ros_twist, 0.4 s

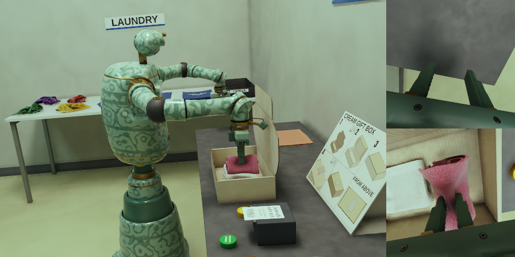R 446 -545 129, -2 0 -100, -1 -100 0, 17. L 455 280 113, -1 -1 -100, -100 1 0, 50. Base. Camera 269 -1857 638, 1 96 -27, 100 -3 -8

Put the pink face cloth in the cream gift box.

right_twist: {linear: {x: -0.001, y: -0.019, z: -0.083}, angular: {x: 0.00, y: 0.00, z: 0.00}}
right_gripper: {position: 0.009}
left_twist: {linear: {x: 0.000, y: 0.000, z: 0.000}, angular: {x: 0.00, y: 0.00, z: 0.00}}
left_gripper: {position: 0.050}
cmd_vel: {linear: {x: 0.000, y: 0.000}, angular: {z: 0.000}}
